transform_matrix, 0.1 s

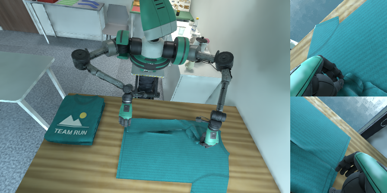R 501 -121 70, -1 -1 -100, 100 0 -1, 39, tips 15 20 124, 21 74 125, 4 74 125, -12 75 122, -27 77 109. L 596 357 45, -23 1 -97, -97 0 23, 0, tips 17 -47 121, 22 -58 126, 3 -54 124, -13 -51 122, -27 -53 109. Base. Camera 926 -80 829, -64 6 -76, -2 99 10
right matrix: 0.000 1.000 -0.013 0.501 1.000 0.000 -0.006 -0.121 -0.006 -0.013 -1.000 0.070; gripper: 0.039; thumb: 0.015 0.020 0.124; index: 0.021 0.074 0.125; middle: 0.004 0.074 0.125; ring: -0.012 0.075 0.122; little: -0.027 0.077 0.109
left matrix: 0.001 -0.973 -0.229 0.596 -1.000 -0.004 0.012 0.357 -0.012 0.229 -0.973 0.045; gripper: 0.000; thumb: 0.017 -0.047 0.121; index: 0.022 -0.058 0.126; middle: 0.003 -0.054 0.124; ring: -0.013 -0.051 0.122; little: -0.027 -0.053 0.109
base: 0.000 0.000 0.000

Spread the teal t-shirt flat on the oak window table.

right matrix: 0.000 1.000 -0.013 0.501 1.000 0.000 -0.005 -0.121 -0.005 -0.013 -1.000 0.070; gripper: 0.040; index: 0.021 0.075 0.125; little: -0.028 0.077 0.109
left matrix: 0.002 -0.971 -0.237 0.598 -1.000 -0.005 0.012 0.357 -0.013 0.237 -0.971 0.042; thumb: 0.019 -0.064 0.113; index: 0.020 -0.041 0.119; middle: 0.004 -0.049 0.121
